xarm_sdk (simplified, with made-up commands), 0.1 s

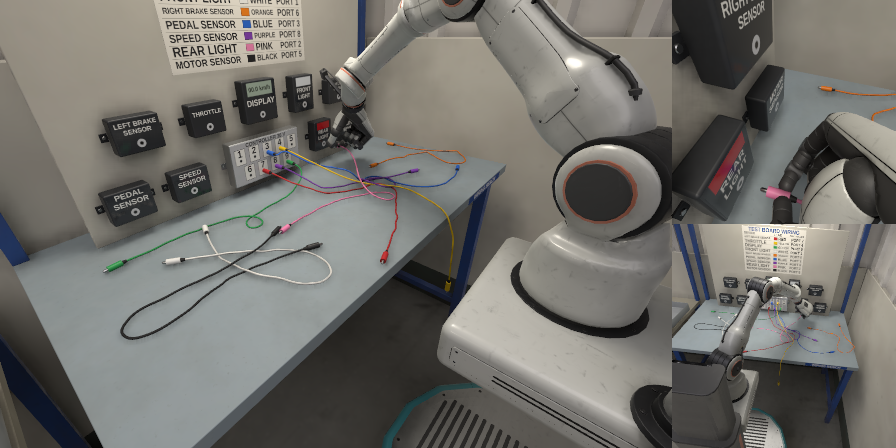R 809 -325 63, 47 20 -86, 0 -97 -23, 0, tips 24 50 154, 26 77 156, 9 64 89, -15 61 80, -31 59 73. Base. Camera 85 503 422, 57 -64 -52, -76 -65 -2
arm.set_servo_cartesian([808.9, -325.1, 62.6, -165.3, -27.5, -6.8])
arm.set_gripper_position(0)
arm.move_thumb(24.3, 50.2, 153.8)
arm.move_index(26.2, 76.7, 156.3)
arm.move_middle(9.4, 64.1, 88.8)
arm.move_ring(-14.5, 61.0, 79.6)
arm.move_little(-31.1, 59.2, 72.5)
base.move(0.0, 0.0, 0.0)

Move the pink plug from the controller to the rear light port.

arm.set_servo_cartesian([811.5, -323.2, 58.7, -165.7, -27.7, -6.7])
arm.set_gripper_position(3)
arm.move_thumb(28.4, 68.2, 144.9)
arm.move_index(30.2, 58.1, 144.9)
arm.move_middle(9.4, 64.1, 88.7)
arm.move_ring(-14.1, 60.8, 78.8)
arm.move_little(-30.4, 59.2, 72.6)
